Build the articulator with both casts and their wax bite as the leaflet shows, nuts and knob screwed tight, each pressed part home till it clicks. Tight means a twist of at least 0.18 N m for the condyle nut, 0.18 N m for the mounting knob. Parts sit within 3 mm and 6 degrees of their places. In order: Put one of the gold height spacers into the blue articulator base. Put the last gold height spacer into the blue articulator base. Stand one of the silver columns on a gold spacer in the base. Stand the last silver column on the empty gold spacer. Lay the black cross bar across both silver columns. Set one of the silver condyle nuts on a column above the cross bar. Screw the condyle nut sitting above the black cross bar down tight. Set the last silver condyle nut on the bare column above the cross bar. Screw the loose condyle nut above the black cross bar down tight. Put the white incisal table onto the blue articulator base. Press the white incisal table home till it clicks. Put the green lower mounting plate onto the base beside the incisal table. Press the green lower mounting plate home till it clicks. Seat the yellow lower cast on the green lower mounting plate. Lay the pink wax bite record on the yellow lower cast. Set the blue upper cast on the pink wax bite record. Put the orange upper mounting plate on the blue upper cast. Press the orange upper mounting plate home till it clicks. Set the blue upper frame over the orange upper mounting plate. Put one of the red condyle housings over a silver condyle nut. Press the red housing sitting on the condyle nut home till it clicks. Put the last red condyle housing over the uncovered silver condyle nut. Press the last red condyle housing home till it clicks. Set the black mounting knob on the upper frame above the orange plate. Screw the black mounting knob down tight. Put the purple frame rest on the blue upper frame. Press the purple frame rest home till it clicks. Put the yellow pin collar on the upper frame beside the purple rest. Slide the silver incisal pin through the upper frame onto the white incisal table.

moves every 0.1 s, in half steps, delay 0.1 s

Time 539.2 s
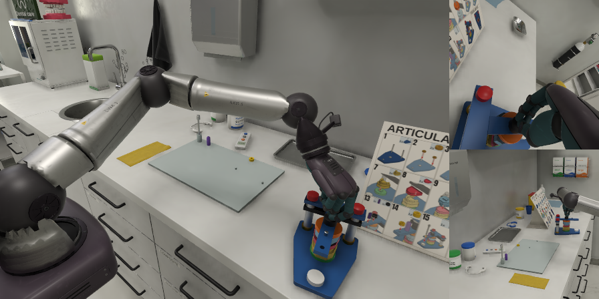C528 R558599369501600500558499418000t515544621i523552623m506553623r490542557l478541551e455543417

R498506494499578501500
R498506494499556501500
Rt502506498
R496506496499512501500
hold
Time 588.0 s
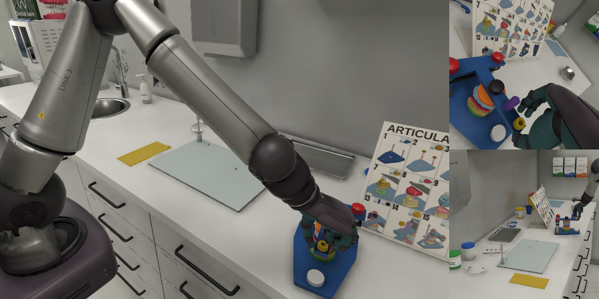C528 R548600351504600501600496496031t514523624i524570626m506570625r490540566l479539560e453496374

R476376548500498500500
R458376585499492501500t501504499i499497499m500498499e387480547
R442390618499482501500t501507499i499496499m500497499r500500497l500500497e380480540
R432412641499474501500t501503500i500498500m500499500r499500500l501500500e381484528
R426432654499468501500t500504500i500498500m500499500r500500498l500500498
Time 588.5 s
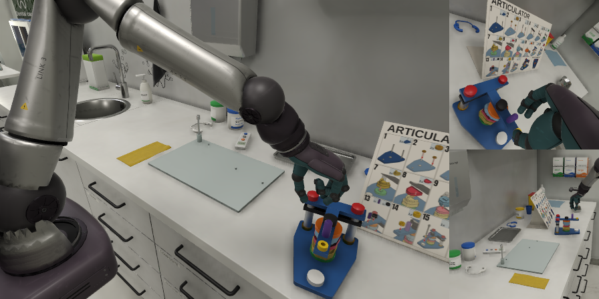C528 R541579367504600501600496503024t515528624i523567625m506567625r490540564l479539558e433492381

R422448663499466501500t500497501i500502501m501501501r500500502l500500502
R422458668499466501500l500500501
R421466670499466501500e418502514
R422472671499464501500e428506516
R419478671500464503500e438510518
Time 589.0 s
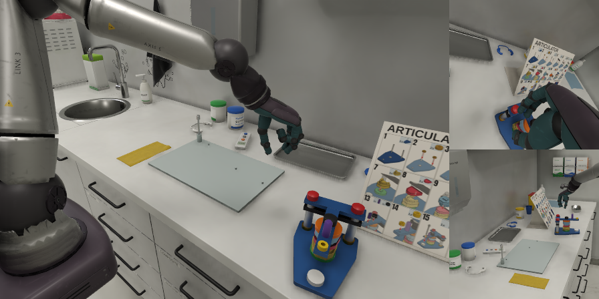C528 R526570399503600500597497525028t515526625i523569626m507568626r490540566l479539560e415491384

R420482672501464501500e448512520
R419488671501464501500e455516524
R419492671501464501500
R419496671500464503500
R420498672499464501500
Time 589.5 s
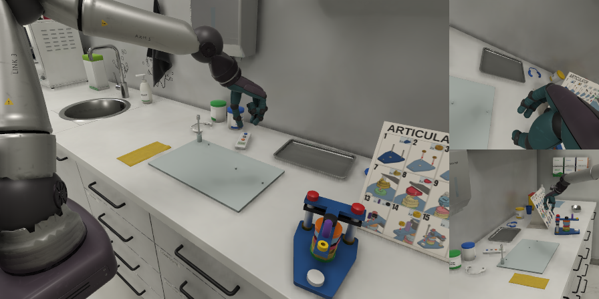C528 R511568433502600501588498548028t515526625i523569626m507568626r490540566l479539560e406494388

R420502672499464501500
R421506670501466501500e487534546
R421510670501466501500e493540552
R421514670501466501500e498544558
R421518670501464501500e505550560
